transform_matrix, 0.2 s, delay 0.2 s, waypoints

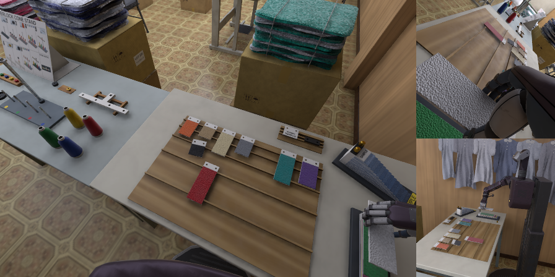R 333 -394 900, 0 1 -100, 18 98 1, 54, tips 13 5 105, 18 71 106, 3 71 105, -11 71 102, -23 68 92. Base. Head 15 54. Camera 120 15 1437, 56 16 -81, 26 -96 0
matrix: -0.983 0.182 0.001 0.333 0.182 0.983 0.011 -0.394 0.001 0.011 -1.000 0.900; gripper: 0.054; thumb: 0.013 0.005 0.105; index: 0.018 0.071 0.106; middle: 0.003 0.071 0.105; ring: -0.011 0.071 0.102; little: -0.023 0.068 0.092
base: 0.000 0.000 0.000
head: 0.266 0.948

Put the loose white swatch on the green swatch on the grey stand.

matrix: -0.982 0.188 -0.002 0.333 0.188 0.982 0.001 -0.415 0.003 0.001 -1.000 0.893; gripper: 0.039; thumb: 0.013 0.014 0.105; index: 0.018 0.066 0.106; middle: 0.003 0.068 0.104; ring: -0.011 0.070 0.102
